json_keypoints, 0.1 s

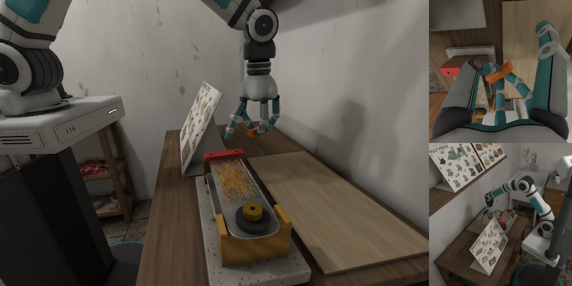R 631 64 170, 1 1 -100, 73 -68 0, 17, tips 0 -17 144, 90 -29 145, 11 12 145, -10 13 144, -89 -29 145. Base. Camera 560 -467 361, -9 91 -40, 100 8 -6
{"arm": {"points": [630.6, 62.7, 289.8, 617.7, 76.3, 169.8, 645.2, 51.0, 169.8], "thumb": [0.0, -17.4, 144.4], "index": [89.5, -29.2, 145.1], "middle": [10.6, 12.3, 145.0], "ring": [-10.1, 12.9, 144.3], "little": [-89.4, -29.1, 145.2]}, "base": [0.0, 0.0, 0.000]}

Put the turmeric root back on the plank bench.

{"arm": {"points": [660.2, 108.1, 287.7, 651.3, 115.3, 167.7, 670.7, 104.9, 167.7], "thumb": [1.0, 9.5, 125.5], "index": [90.2, -29.2, 144.7], "middle": [9.3, -8.4, 134.3], "ring": [-9.9, -5.0, 135.2], "little": [-89.4, -29.1, 145.3]}, "base": [-0.1, 0.0, 0.000]}
